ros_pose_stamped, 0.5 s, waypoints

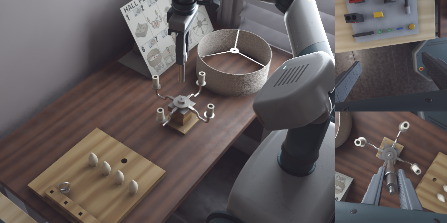R 542 -321 291, 0 1 -100, -30 95 1, 27. L 387 488 359, 0 0 -100, 0 -100 0, 128. Base. Camera -60 542 1127, 42 -56 -71, -79 -61 0
right_pose: {position: {x: 0.5425, y: -0.3211, z: 0.2907}, orientation: {x: 0.150, y: -0.989, z: -0.003, w: 0.001}}
right_gripper: {position: 0.0268}
left_pose: {position: {x: 0.3873, y: 0.4882, z: 0.3585}, orientation: {x: 1.000, y: 0.001, z: 0.000, w: 0.001}}
left_gripper: {position: 0.1280}
base: {forward: 0.0000, left: 0.0000, turn_left: 0.000}

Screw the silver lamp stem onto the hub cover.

right_pose: {position: {x: 0.5418, y: -0.3276, z: 0.2296}, orientation: {x: 0.198, y: -0.980, z: 0.000, w: 0.001}}
right_gripper: {position: 0.0004}
left_pose: {position: {x: 0.3874, y: 0.4879, z: 0.3586}, orientation: {x: 1.000, y: 0.001, z: -0.001, w: 0.001}}
